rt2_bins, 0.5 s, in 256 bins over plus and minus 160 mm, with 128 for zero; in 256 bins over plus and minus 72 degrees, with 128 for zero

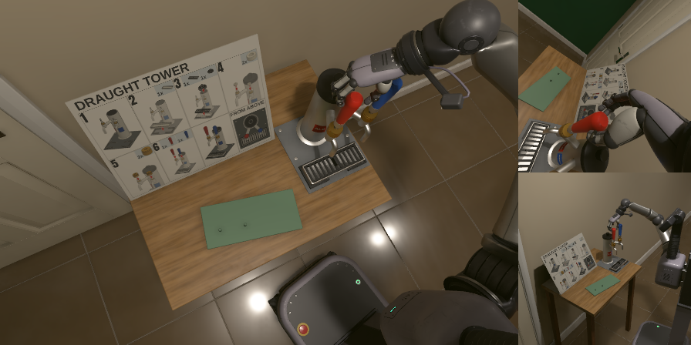R 498 -100 1145, 0 0 -100, 61 79 -1, 37, tips 12 15 104, 20 64 105, 6 64 105, -8 34 55. Base. Camera 371 255 1668, 21 -24 -95, -60 -80 7

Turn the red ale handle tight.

0 128 128 127 129 127 157 168 128 131 128 127 126 128 128 125 128 128 128 128 128 128 128
